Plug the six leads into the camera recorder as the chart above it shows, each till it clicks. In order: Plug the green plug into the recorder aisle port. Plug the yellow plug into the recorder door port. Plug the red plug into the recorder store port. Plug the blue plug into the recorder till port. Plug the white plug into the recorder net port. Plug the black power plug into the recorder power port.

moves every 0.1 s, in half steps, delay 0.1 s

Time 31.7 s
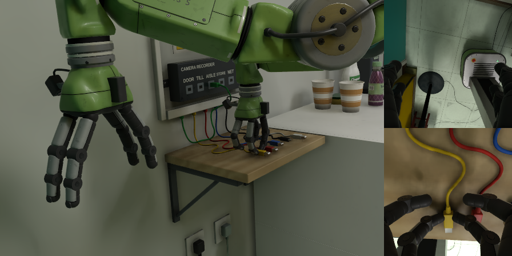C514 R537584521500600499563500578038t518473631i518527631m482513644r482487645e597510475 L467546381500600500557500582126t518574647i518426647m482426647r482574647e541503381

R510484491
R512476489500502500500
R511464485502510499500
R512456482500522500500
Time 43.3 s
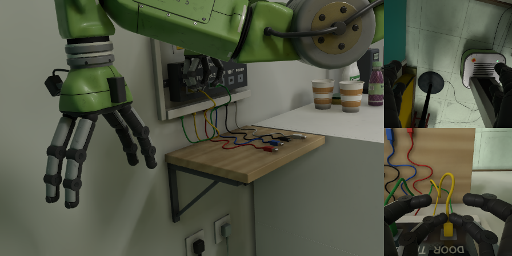C514 R505541532500600500430500428038t518473631i518527631m482508642r482492642e568497492 L467546381500600500557500582126t518574647i518426647m482426647r482574647e541502381

Rm500508498r500492498
Rm500508498r500491499
Rm500509502r500491502
R503498497m500504504r500496504
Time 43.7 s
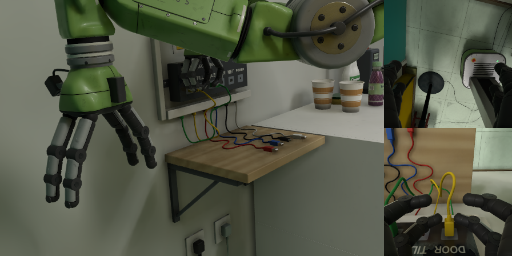C514 R505541533500600500430500428038t518473631i518527631m482517640r482482641e568497492 L467546381500600500557500582126t518574647i518426647m482426647r482574647e542502381

Rm500499503r500501503
Rm500498503r500502503
hold
Rm500500502r500500502
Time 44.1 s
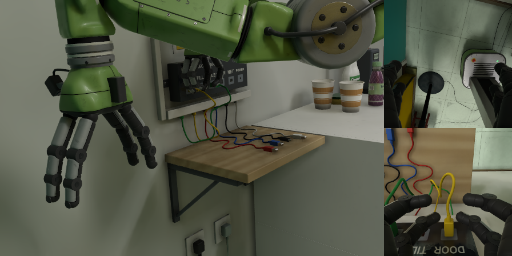C514 R505541533500600500430500428038t518473631i518527631m482519645r482480646e569497492 L467546381500600500557500582126t518574647i518426647m482426647r482574647e542502381

hold
hold
R505496497
R509492494
R516486490
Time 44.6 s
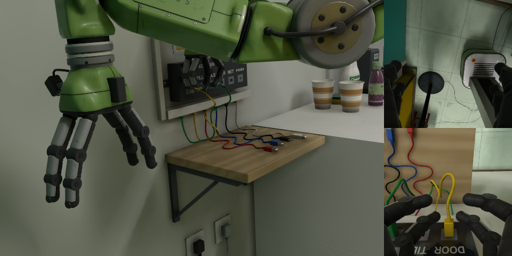C514 R506541532500600500430500428037t518473631i518527631m482519646r482480647e569497492 L467546381500600500557500582126t518574647i518426647m482426647r482574647e542502381

R521482484
R529478478500490500500
R539476473500476500500
R551478472500458500500
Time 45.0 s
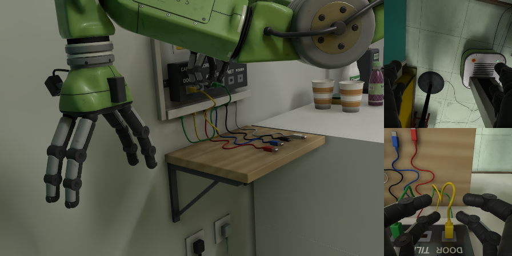C514 R510537529500600500434500425037t518473631i518527631m482519646r482480647e572497489 L467546381500600500557500582126t518574647i518426647m482426647r482574647e542502381

R561482472499440498500
R568492474499420498500
R569504478499404498500
R566518483500396500500
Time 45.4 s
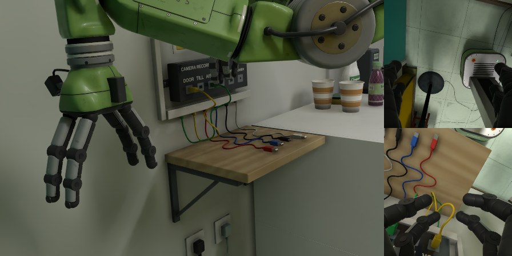C514 R522535523500600501475501403037t518473631i518527631m482519646r482480647e582495483 L467546381500600500557500582126t518574647i518426647m482426647r482574647e542502381

R563530490499392498500
R559540495499392498500
R554548500499392498500
R549552504500392500500
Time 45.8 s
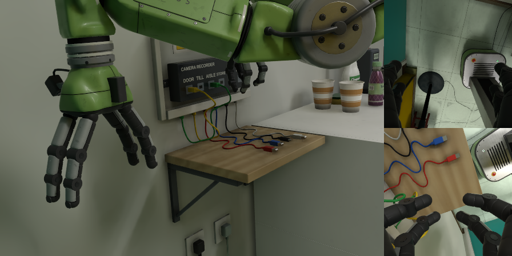C514 R535541521500600500549500413037t518473631i518527631m482519646r482480647e594495477 L467546381500600500557500582126t518574647i518426647m482426647r482574647e541502381

R543556505500392500500
R536560509500392500500
R530562513500392500500
R525564516501392502500
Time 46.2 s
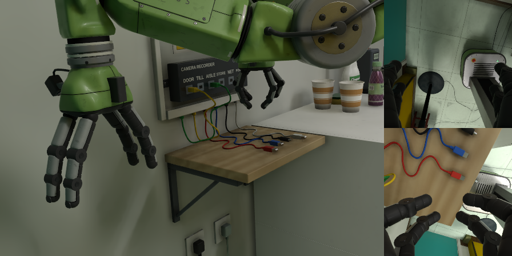C514 R543553523500600499596500473037t518473631i518527631m482519646r482480647e601498474 L467546381500600500557500582126t518574647i518426647m482426647r482574647e541502381

R519564516501394502500
R511558518502402501500
R505550517502412499500
R500542515502430499500
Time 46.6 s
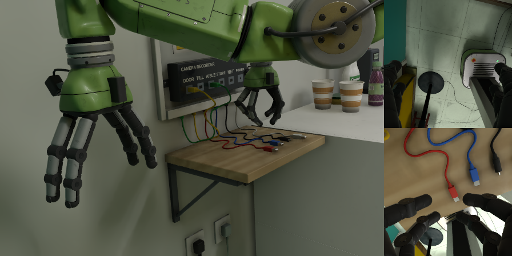C514 R545566527500600499590500543037t518473631i518527631m482519646r482480647e602500474 L467546381500600500557500582126t518574647i518426647m482426647r482574647e541502381

R497532511501448502500
R496520509501470502500
R499510504500486500500
R499502502
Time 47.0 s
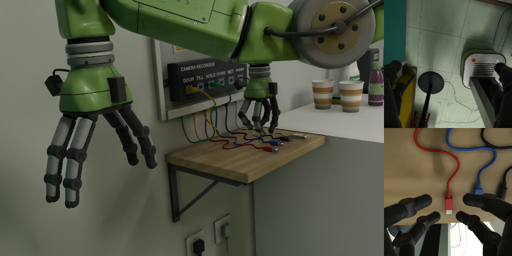C514 R545572529500600499571500570037t518473631i518527631m482519646r482480647e600502476 L467546381500600500557500582126t518574647i518426647m482426647r482574647e541502381

Re503536497
R502500499501500502500
hold
hold
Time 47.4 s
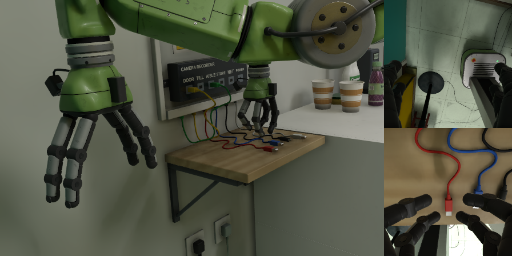C514 R544573529500600500570500571037t518473631i518527631m482519646r482480647e600503476 L467546381500600500557500582126t518574647i518426647m482426647r482574647e541502381

R502512499
R502526499500502500500
R502536499
R502534501500502500500
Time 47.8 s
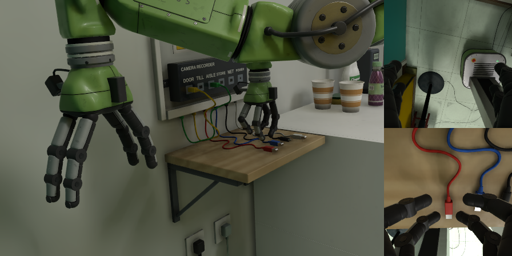C514 R544576529500600499571501570037t518473631i518527631m482519646r482480647e600504476 L467546381500600500557500582126t518574647i518426647m482426647r482574647e541502381

R502530499
R502522499
R502516499
R502510499
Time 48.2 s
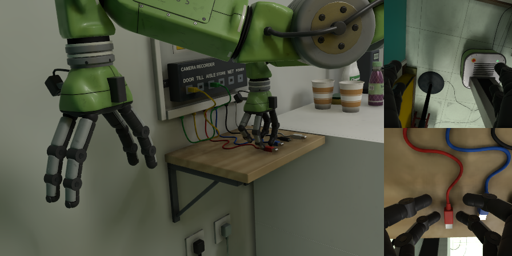C514 R544582529500600499571501570037t518473631i518527631m482519646r482480647e599506477 L467546381500600500557500582126t518574647i518426647m482426647r482574647e541502381

R502506499
R502502499
hold
hold
Rm500484496r500515496
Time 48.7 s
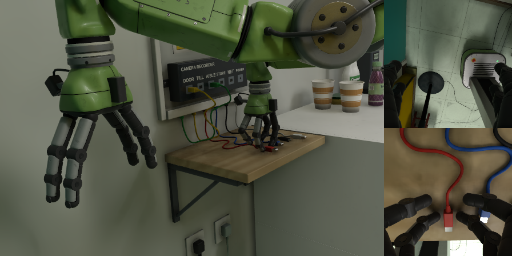C514 R545584529500600499571501570037t518473631i518527631m482519646r482480647e599507477 L467546381500600500557500582126t518574647i518426647m482426647r482574647e541502381

Rm500482493r500518493
Rm500482492r500518492
Rm500482492r500518492
Rm500482492r500518492
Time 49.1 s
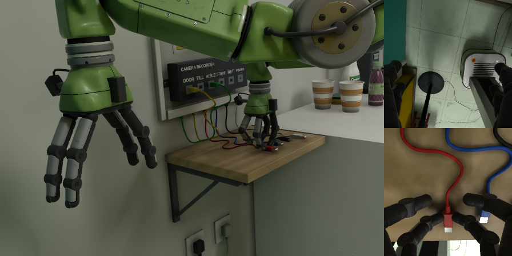C514 R544584529500600499571501570038t518473631i518527631m482512644r482487645e599507477 L467546381500600500557500582126t518574647i518426647m482426647r482574647e541502381

hold
hold
hold
hold
